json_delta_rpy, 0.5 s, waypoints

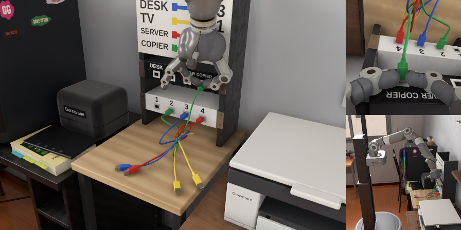R 671 -345 189, 32 15 -93, -19 98 9, 7, tips 0 -17 158, 30 95 176, 0 13 161, -30 108 170. Camera -58 -725 495, 76 49 -44, 54 -84 0

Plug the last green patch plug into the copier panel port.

{"arm": {"position": {"x": -0.1, "y": 3.5, "z": -2.2}, "rotation": {"roll": 0.1, "pitch": 0.3, "yaw": -0.2}, "grip": 0.10, "thumb": {"thumb_x": 0.0, "thumb_y": -4.6, "thumb_z": -0.1}, "index": {"index_x": 0.0, "index_y": -0.3, "index_z": 0.1}, "middle": {"middle_x": 0.0, "middle_y": 4.6, "middle_z": 0.0}, "ring": {"ring_x": 0.0, "ring_y": 0.0, "ring_z": 0.2}}}
